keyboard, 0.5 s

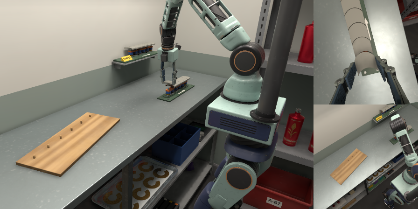R 90 426 1396, 11 98 18, 86 0 -50, 55. Base. Camera 531, 2 38 92, 100 -6 0

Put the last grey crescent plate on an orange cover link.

> d1 f12 w3 k1 e1 x11
